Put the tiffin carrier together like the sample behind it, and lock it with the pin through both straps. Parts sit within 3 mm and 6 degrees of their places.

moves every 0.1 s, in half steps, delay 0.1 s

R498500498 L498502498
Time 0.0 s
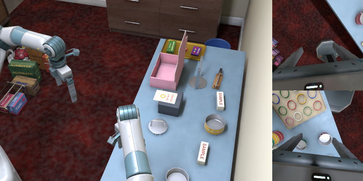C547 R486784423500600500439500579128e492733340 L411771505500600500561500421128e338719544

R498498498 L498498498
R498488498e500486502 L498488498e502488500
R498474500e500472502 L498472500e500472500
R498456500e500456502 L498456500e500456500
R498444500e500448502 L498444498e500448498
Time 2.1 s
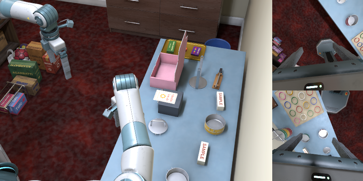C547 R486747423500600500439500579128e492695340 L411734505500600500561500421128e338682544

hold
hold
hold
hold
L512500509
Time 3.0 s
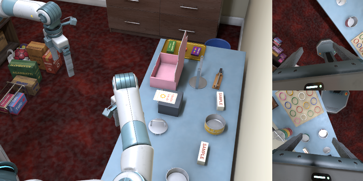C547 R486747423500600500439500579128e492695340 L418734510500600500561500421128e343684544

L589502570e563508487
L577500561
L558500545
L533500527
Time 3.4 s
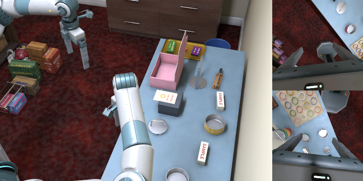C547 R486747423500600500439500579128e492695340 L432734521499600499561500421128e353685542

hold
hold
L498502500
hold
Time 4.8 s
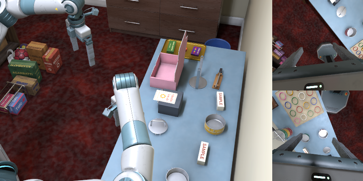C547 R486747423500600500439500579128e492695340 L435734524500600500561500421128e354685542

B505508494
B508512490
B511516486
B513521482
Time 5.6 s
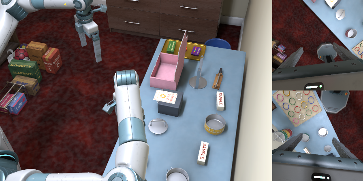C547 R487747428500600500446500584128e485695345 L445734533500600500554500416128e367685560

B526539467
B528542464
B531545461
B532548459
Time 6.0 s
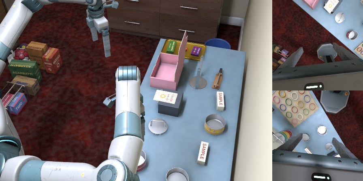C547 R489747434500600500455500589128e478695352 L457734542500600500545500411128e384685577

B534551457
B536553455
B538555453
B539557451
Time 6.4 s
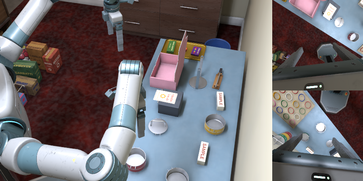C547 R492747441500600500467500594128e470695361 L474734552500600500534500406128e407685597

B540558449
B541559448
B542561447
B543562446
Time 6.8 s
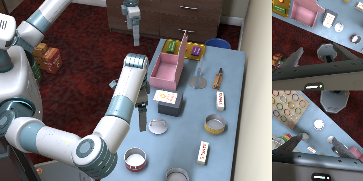C547 R496747448500600500481500598128e462695373 L496734561500600500519500402128e436685616

B543563446
B543563446
B543563446
B544562446
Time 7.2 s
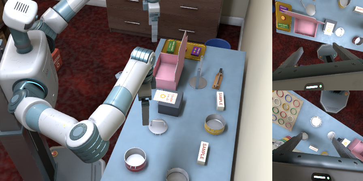C547 R502747455500600500497500600128e456695387 L520734567500600500503500400128e470685631

B543562446
B543562446
B542561447
B541559449
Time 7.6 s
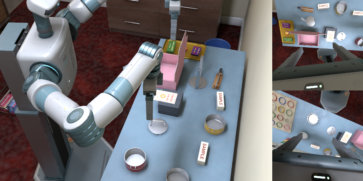C547 R509747461500600500513500599128e453695401 L545734568500600500487500401128e505685639

B539558451
B538556452
B537554453
B535552455
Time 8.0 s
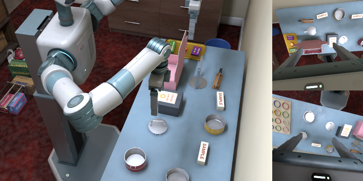C547 R516747466500600500528500596128e452695414 L567734567500600500472500404128e538685642

B533549458
B531546460
B530544462
B527541465
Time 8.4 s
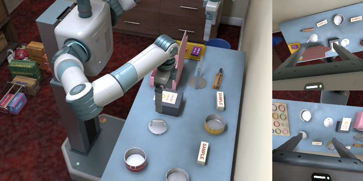C547 R523747469500600500540500592128e452695425 L586734562500600500461500408128e565685641

B525538468
B522534471
B520530474
B517526478
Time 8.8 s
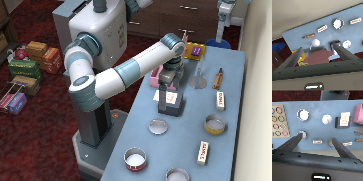C547 R528747470500600500548500588128e454695433 L599734558500600500452500412128e585685638

B515523481
B512519484
B509515487
B506510491
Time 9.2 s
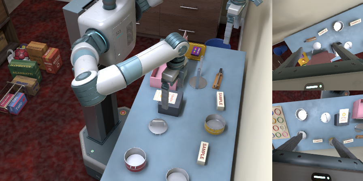C547 R531747471500600500553500585128e455695437 L607734555500600500448500415128e596685636

B504506495
hold
hold
hold
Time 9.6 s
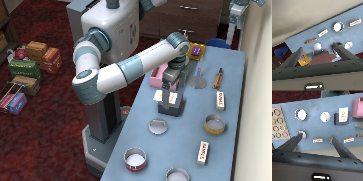C547 R532747471500600500554500584128e455695438 L609734554500600500446500416128e598685636

R488516497500506500500 L498516510500494500460
R478532491500512500500 L501534520502486502460
R461558482500524500500 L503558532502474506460
R451576474500532500500 L502574540502464508460
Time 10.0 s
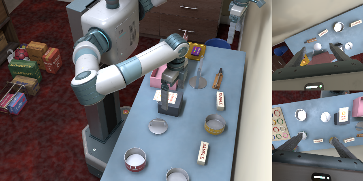C547 R529750470500600500557500582128e452698436 L609737555499600501450500413077e599687638

R441588471500540500500 L502582546502458508463
R441592469500544500500e431548481 L500584546502454508500e514536543
R441590471500548500500e431546485 L502582544502452510500e512534542
R443588471500548500500e433544487 L502578542502452510500e510534544
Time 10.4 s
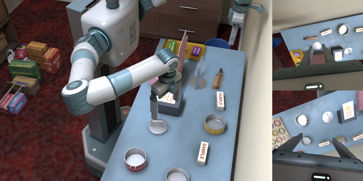C547 R520764465500600500574500567128e440706433 L609751562494600502473500404040e602694646

R443586473500548500500 L502576542502452510500e508534544
R445584472500548500500 L502574540500454510500
R445582472500548500500 L502572538500454510500
R445582472500548500500 L502572538498454510500
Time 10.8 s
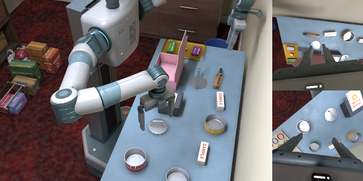C547 R511779460500600500590500543128e430714431 L610763569488599500500500400040e603700653

R445584472498546500500 L502572536498452510500
R445586470498546500500 L502570536496452510500
R443588471500546500500 L502570536496452510500
R441590469500546500500e438538509 L504570536496452508500
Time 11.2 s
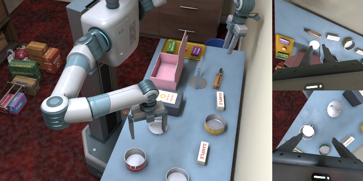C547 R502793455500600500599500517128e419722432 L610775575483598495528500404040e604707662

R439592469500546500500 L504570536496454508500e494534550
R441590471500542500500 L504570534496454508500
R451576476500534500500 L504570534494454508500
R461558482500524500500 L506572536494452508500
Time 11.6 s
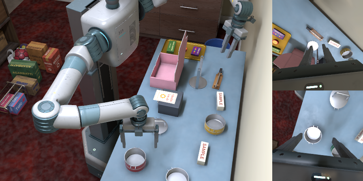C547 R492808449500600500600500491128e409728433 L611787580480597488553500415040e602713671

R477534489 L508574538492452508500
R488516495498506500500 L506576538492452508500
L506578538492454506500
L506582540492454506500e478536555
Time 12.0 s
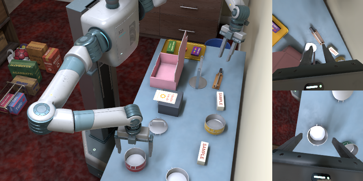C547 R489814447500600500599500483128e406730434 L613799586480596479574500433040e600721681

L508584542492454504500
L508584542492456504500
R500500502 L508572536492464502500
L505556528494474502500
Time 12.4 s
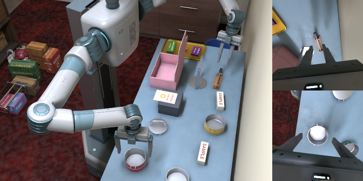C547 R488814447500600500599500483128e406730434 L614813593484594470589501455040e596727691

L503532518496484500500
L500516510
hold
hold
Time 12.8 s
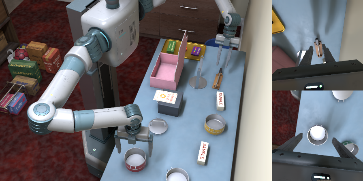C547 R489814447500600500599500483128e406730434 L615819596487593466593500463040e594729693

hold
hold
hold
R496502502
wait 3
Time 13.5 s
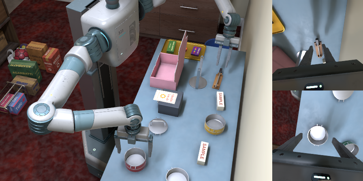C547 R488814448500600500599500483128e406730434 L615819596487593466593500463040e594729693

hold
R500518500
R500534498
R500554498
R502562498500498500500
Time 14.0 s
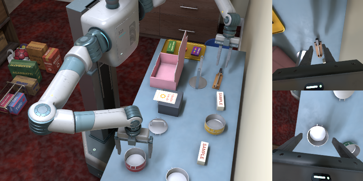C547 R489818447500600500599500483128e407731434 L615819596487593466593500463040e594729693

R500558498 L498502500
R500544500
R500526500
hold
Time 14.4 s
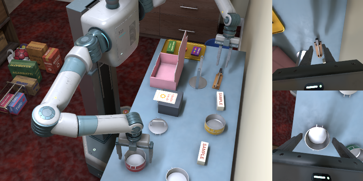C547 R489826447500600500599500484128e410733433 L615819596487593467593500463040e594729693

hold
hold
R498502502500500500460
R498502502500500500460
R498502502500500500460
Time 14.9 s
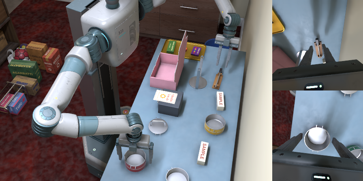C547 R489827447500600500599500484104e410733433 L615819596487593466593500463040e594729693

R498500500500500498490
R498496500500500498490
R498480500500500498490
R500456502500500500500
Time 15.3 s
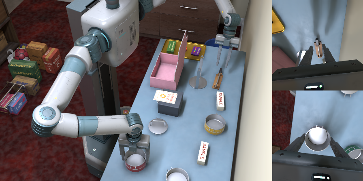C547 R489826447500600500599500484099e409733433 L615819596487593467593500463040e594729693

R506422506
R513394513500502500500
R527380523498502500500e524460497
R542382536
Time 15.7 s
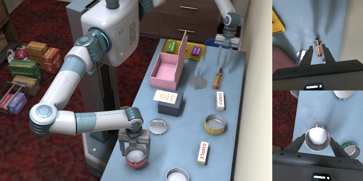C547 R490813448500600500599500483099e408729434 L615819596487593467593500463040e594729693

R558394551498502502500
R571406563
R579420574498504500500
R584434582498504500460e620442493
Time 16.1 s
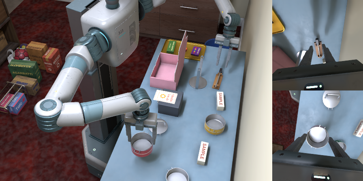C547 R500795456500600498598500482089e422720431 L615819596487593467593500463040e594729693

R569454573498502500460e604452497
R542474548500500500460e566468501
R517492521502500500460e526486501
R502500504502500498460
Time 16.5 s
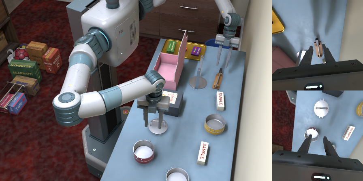C547 R511787467499600497598500481033e436714431 L615819596487593466593500463040e594729693

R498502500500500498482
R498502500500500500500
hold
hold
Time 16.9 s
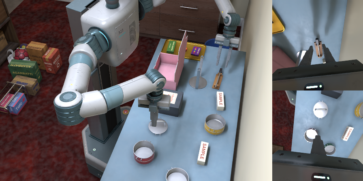C547 R511787467500600498598500481000e436714431 L615819596487593466593500463040e594729693

hold
R490518494500504500540 L500502500
R481538487500508500540 L502502500
R467568475502516500540
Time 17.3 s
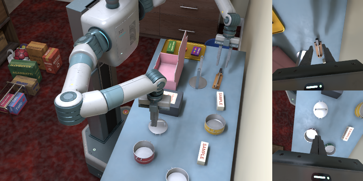C547 R511789467499600498598500480030e435715431 L615819596487593466593500463040e594729693

R456590466502524498540
R448604460502528498540 L498502500
R448604460502528498540e436550501
R456588466502524498533e452538504
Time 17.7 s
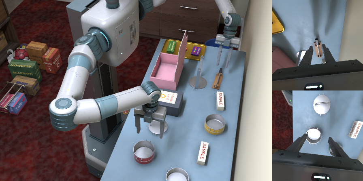C547 R504803461499600499594500467110e425724430 L615819596487593466593500463040e594729693

R467566475502516498500
R479540487500510500500
hold
hold
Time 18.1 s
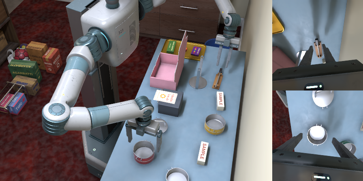C547 R499814457500600500591500458128e421728431 L615819596487593466593500463040e594729693

hold
hold
R500516500
R500534500
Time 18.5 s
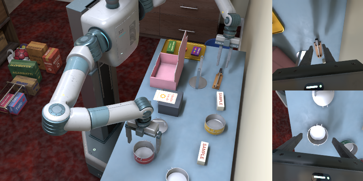C547 R499814457500600500591500458128e421728431 L615819596487593466593500463040e594729693

R500554500500498498500
R500562502
R498556502
R498544502
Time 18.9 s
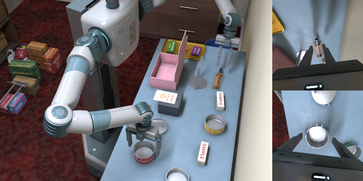C547 R499824457500600500591500459128e422731430 L615819596487593467593500463040e594729693

hold
hold
R500504500
hold
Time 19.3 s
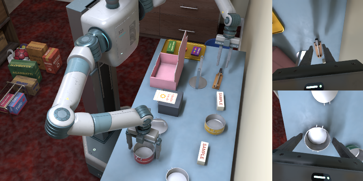C547 R499827457500600500591500459128e423732430 L615819596487593466593500463040e594729693

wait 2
R498500502500500500460
R498500502500500500460
R498500502500500500460
R498502500500500500460
